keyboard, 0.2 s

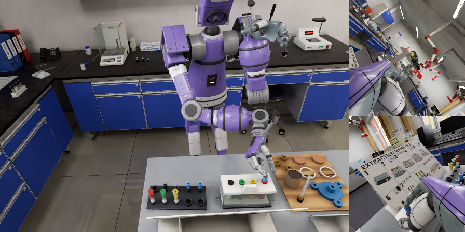R 306 678 569, 38 55 -74, -89 -2 -46, 13, tips 15 27 125, 18 66 125, 7 44 75, -10 40 66. L 251 203 688, -58 -7 -81, -81 4 58, 96, tips 15 12 123, 21 -106 124, 4 -106 125, -13 -107 122. Base. Camera 1670, -4 58 82, 100 7 0

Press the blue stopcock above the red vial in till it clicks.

R> a1 r17 s4 z2 index -1 0 0
